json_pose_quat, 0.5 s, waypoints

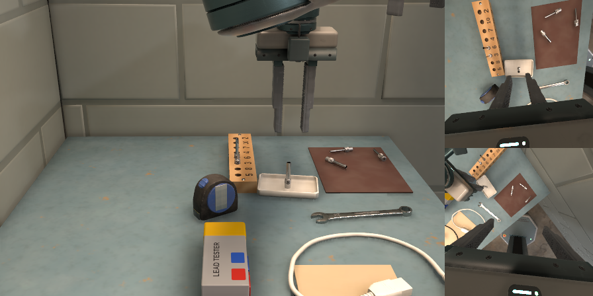R 438 62 326, 0 0 -100, 0 -100 0, 128. L 533 263 129, 0 0 -100, -66 -76 0, 36. Camera -26 910 445, 69 -60 -39, -66 -75 0
{"right": {"position": [0.438, 0.062, 0.326], "rotation": [0.001, 1.000, 0.000, 0.000], "gripper": 0.128}, "left": {"position": [0.533, 0.263, 0.129], "rotation": [0.000, -0.937, 0.350, 0.000], "gripper": 0.036}}

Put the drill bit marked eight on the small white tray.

{"done": true}
